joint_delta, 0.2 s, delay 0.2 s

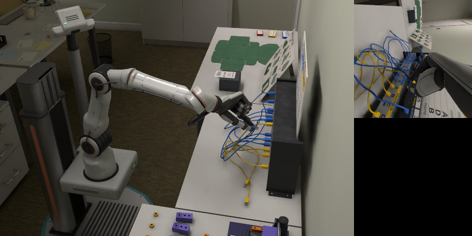R joints 12 10 86 40 69 -159, 745 31 201, 77 1 -64, 0 100 2, 0, tips 22 51 176, 22 81 179, 9 64 89, -14 61 79, -31 60 72. Torso joints 237. Base. Camera 818 -1356 1144, -22 81 -55, 97 24 -3

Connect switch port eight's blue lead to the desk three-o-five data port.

R491567417503493530501t502516495i503484494m500500500r500500500l501500500 B500500500
